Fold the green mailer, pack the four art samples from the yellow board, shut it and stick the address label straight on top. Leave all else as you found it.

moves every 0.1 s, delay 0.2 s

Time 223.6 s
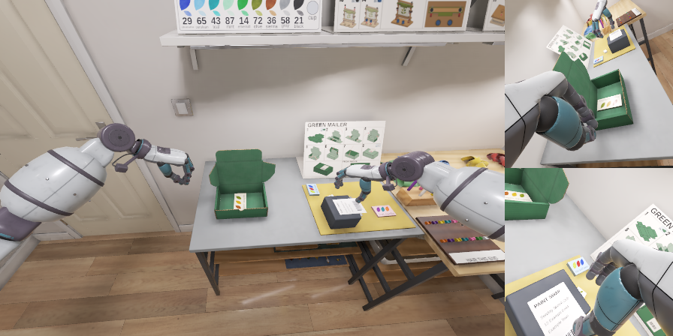C542 R600649373500600500445500584073t521511653i530604654m506605654e664579251 L434625369508600503408508461000t521450653i530435655m506437654e353597264

R534500497500509500500
R551499496500513500500m500501500
R557499496500514500500
R557500497500514500500
R556500497500515500500
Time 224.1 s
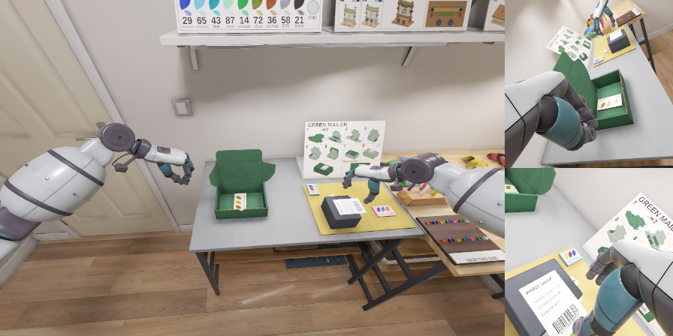C542 R614648372500600499456501590074t521511653i530605654m506605654e668569245 L434625369508600503408509461000t521450653i530435655m506437654e353596264

R557499497501515500500t500499499i500501500
R557499496501515500500
R557500496500514500500t500499500m500501500
R557501496500514499500
R544500497500512499500
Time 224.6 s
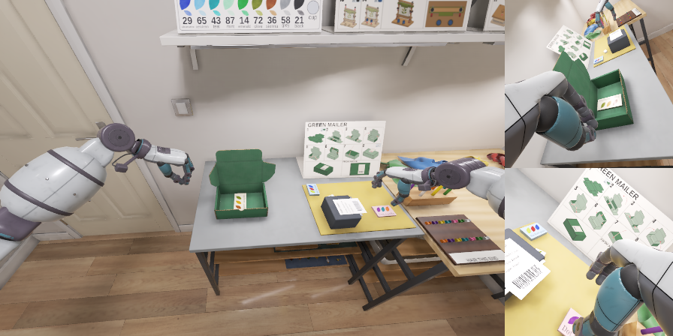C542 R643649370499600500481500598076t521510653i530606654m506606654e672552240 L434625369508600503408509461000t521450653i530435655m506437654e353597264

R523499499
hold
R500500500
hold
R498503499
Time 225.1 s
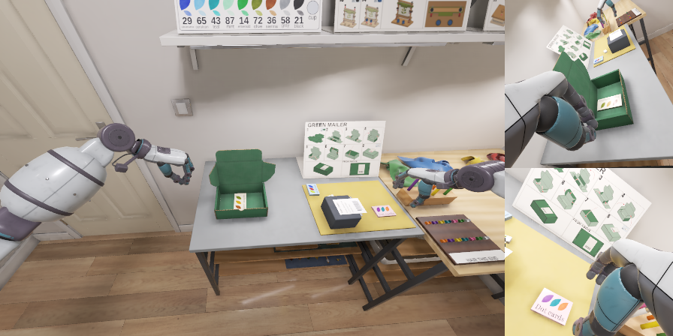C542 R658649369500600500493500600077t521509653i530606654m506607654e672547240 L434625369508600503408508461000t521450653i530435655m506437654e353597264

R487515499
R477529498501499500500i500499500
R475538498t500501500m500499500
R482540498501499500500
R491540499
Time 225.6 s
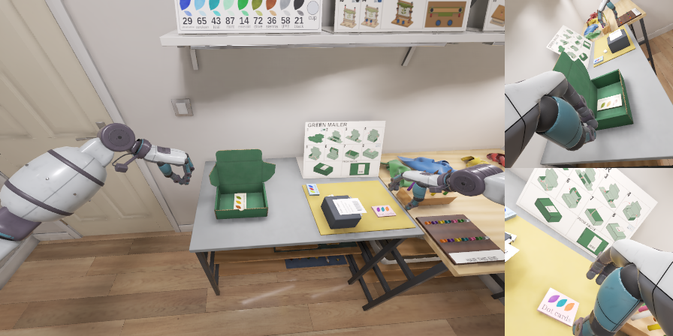C542 R652656369500600500493500600077t521509653i530606654m506607654e671556240 L434625369508600503408508461000t521450653i530435655m506437654e353597264

R497538500
R499524500
R500510500
hold
hold
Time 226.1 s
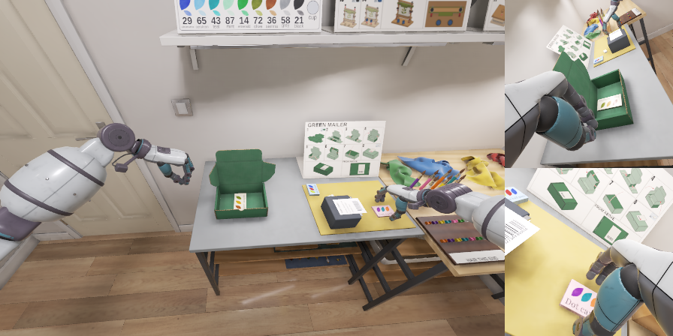C542 R648673368500600501492499600075t521510653i530605654m506606654e669568240 L434625369508600503408508461000t521450653i530435655m506437654e353596264

hold
hold
hold
R500502500
R500503500
R500505500
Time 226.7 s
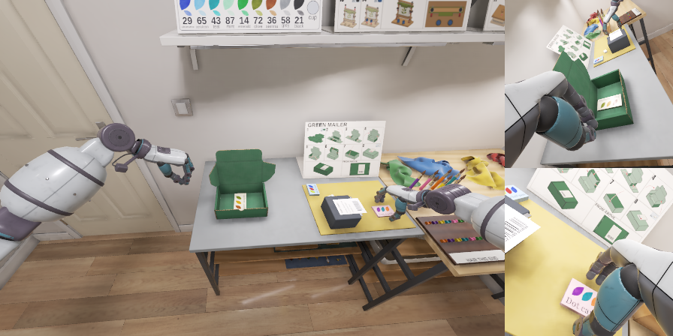C542 R648673368500600501492499600075t521510653i530605654m506606654e669569240 L434625369508600503408508461000t521450653i530435655m506437654e353597264

R500505501
R500505501
R501505501
R501505500
R500500500
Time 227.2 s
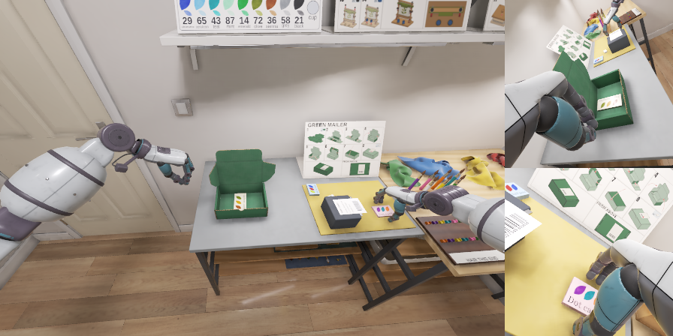C542 R648675368500600501492499600075t521510653i530605654m506606654e668571241 L434625369508600503408508461000t521450653i530435655m506437654e353596264

hold
R500500500
hold
hold
hold
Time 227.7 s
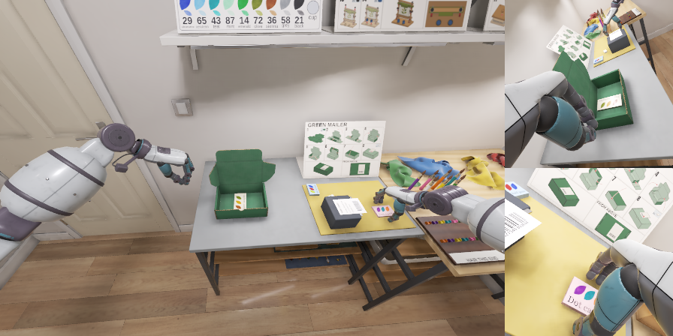C542 R648675368500600501492499600075t521510653i530605654m506606654e668571241 L434625369508600503408508461000t521450653i530435655m506437654e353596264

hold
R501501500t500501500i500497500m500498500
Rt500505500i500494500m500495500
hold
R500501500i500495500m500495500
Rt500505500i500495500m500495500
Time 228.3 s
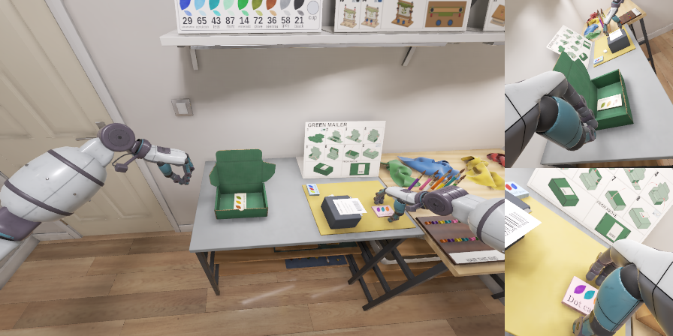C542 R648675368500600501492499600069t522512653i530600654m506602654e668571241 L434625369508600503408508461000t521450653i530435655m506437654e353597264

Ri500495500m500495500
Rt500505500i500495500m500495500
Rt500505500i500495500m500495500
Rt500505500i500495500m500495500
Rt500505500i500496500m500496500
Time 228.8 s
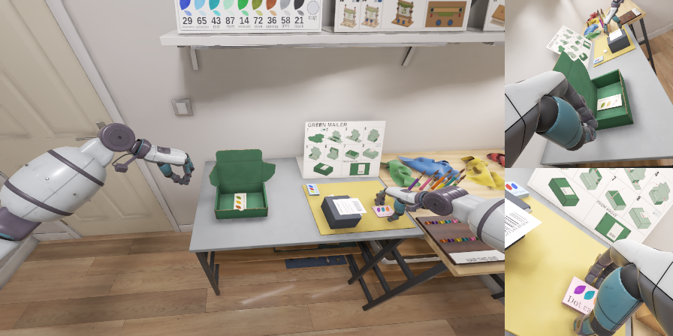C542 R648675368500600501492499600059t521515653i530593654m506595654e668571241 L434625369508600503408508461000t521450653i530435655m506437654e353597264

Rt500505500i500496500m500496500
Rt500506500i500496500m500496500
Ri500496500m500496500
Rt500501500i500501500m500499500
Rt500507500i500498500
Rt501508499i500497499
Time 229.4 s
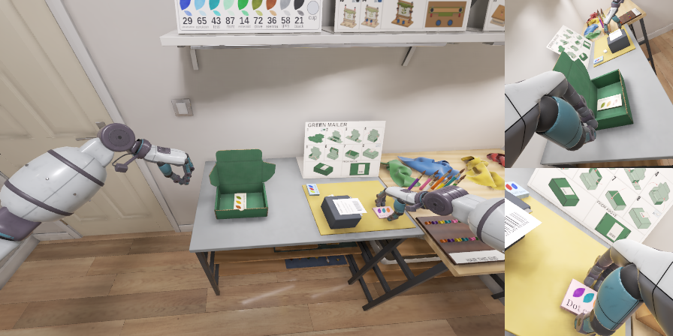C542 R648675368500600501492499600052t521517654i530588655m506589654e668571241 L434625369508600503408508461000t521450653i530435655m506437654e353597264

Rt501509499i500496499m500498499
R500501500i500496499m500497499
R500500500t500508499
hold
R500499501
R500498500
R500498500
Ri499496500m500498500
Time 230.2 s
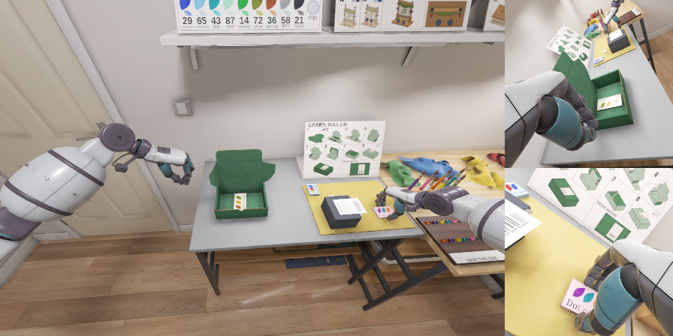C542 R648674368500600501492499600046t521521653i530587654m506588654e669570241 L434625369508600503408508461000t521450653i530435655m506437654e353596264

R500500500t500505500
R500499500i500497500m500498500
Rt501506500i500496500m500497500
R500499500t501505499
Rt501506499i500497499
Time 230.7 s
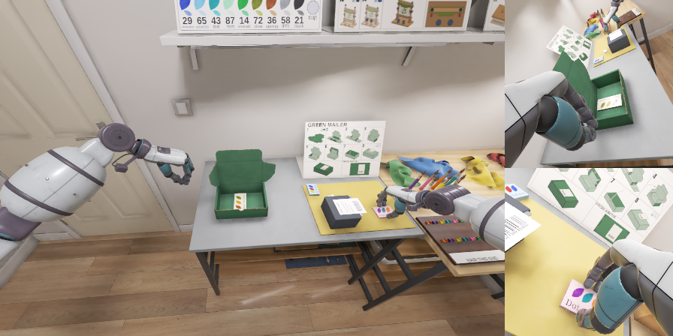C542 R648673368500600501492499600038t521526653i530582654m506587654e669569240 L434625369508600503408508461000t521450653i530435655m506437654e353597264

R500499500t500505499i500497499m500497499
R500498500t500508499i500494499m500494499
R500492500t500509499i500493499
R500486500t501509499i500494499m500495500
R500474500t501508499i500494499m500495500
